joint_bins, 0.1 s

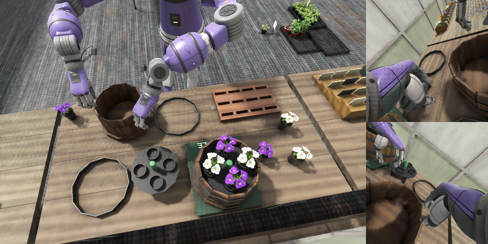R joints 90 53 -80 88 74 -51 15, 583 -226 219, 3 3 -100, 92 39 4, 27, tips 15 26 124, 21 68 125, 4 67 125, -13 68 122. L joints 106 21 -108 76 69 -43 45, 607 14 192, 1 1 -100, -91 41 -1, 35, tips 15 -22 124, 21 -72 126, 4 -72 125, -12 -73 122. Torso joints 511. Base. Camera 962 272 838, -49 -14 -86, -23 97 -3

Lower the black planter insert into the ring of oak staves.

128 128 128 129 128 128 128 71 128 128 128 128 128 128 128 128 128 128 128 128 128 128 128 129 128 128 128 94 128 128 128 128 128 128 128 128 128 128 128 128 128 149 132 127
